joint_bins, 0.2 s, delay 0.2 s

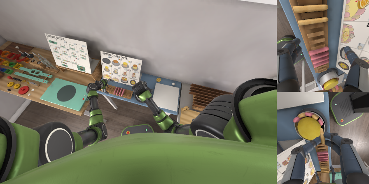R joints -31 -7 119 -32 -88 -129, 418 -84 182, -2 0 -100, -90 43 1, 6, tips 0 -12 144, 12 10 147, -12 11 146. L joints 12 3 84 53 -54 113, 583 220 81, 25 -22 -94, 77 -55 33, 117, tips 0 67 145, 12 -66 147, -12 -66 147. Torso joints 770. Base. Camera 92 -8 933, 41 -6 -91, -14 -99 0

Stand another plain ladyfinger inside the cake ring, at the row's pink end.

128 128 129 128 128 128 0 128 128 128 128 128 128 128 128 128 128 133 122 120 127 134 236 128 128 128 128 128 128 128 128 128 128 128 128 128
